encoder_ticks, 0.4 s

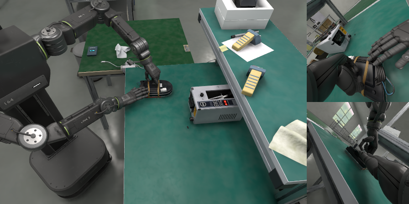R joints 55 -19 -94 64 30 -19 29, 367 373 -7, 10 48 -87, 19 85 49, 25, tips 47 87 63, 22 120 81, 3 129 85, -15 122 82, -33 104 71. L joints 84 106 -101 114 78 -42 12, 377 489 48, -9 0 -100, -100 0 9, 6, tips 14 -26 90, 14 -54 93, 6 -36 62, -8 -33 56, -18 -33 50. Torso joints 606. Camera 875 -66 785, -42 48 -77, 76 65 -2
2673,1833,978,2777,2394,1835,2376,25,47,87,63,22,120,81,3,129,85,-15,122,82,-33,104,71,3006,3250,897,3343,2935,1565,2185,6,14,-26,90,14,-54,93,6,-36,62,-8,-33,56,-18,-33,50,606

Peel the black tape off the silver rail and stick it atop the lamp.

2705,1900,1028,2960,2380,1708,2407,23,47,87,63,23,119,84,3,128,86,-15,122,82,-33,104,71,3025,3333,971,3431,2914,1514,2189,6,14,-26,90,14,-53,93,6,-36,63,-8,-33,56,-18,-33,50,606
